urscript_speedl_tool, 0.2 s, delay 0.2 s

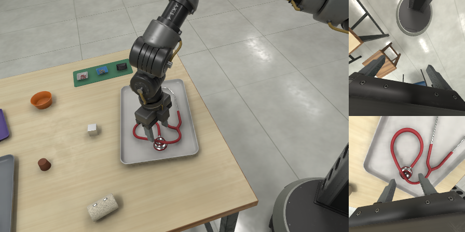R -98 672 553, 1 100 1, 58 -1 81, 60. L 477 469 252, 0 100 0, 87 0 -49, 110. Camera 747, -5 74 67, 100 7 0

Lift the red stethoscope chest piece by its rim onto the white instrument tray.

speedl(in_tool([-0.002, -0.002, 0.085, 0.00, 0.00, 0.00]), a=5) # right
rq_move(116) # right
speedl(in_tool([0.000, 0.000, 0.000, 0.00, 0.00, 0.00]), a=5) # left
rq_move(0) # left
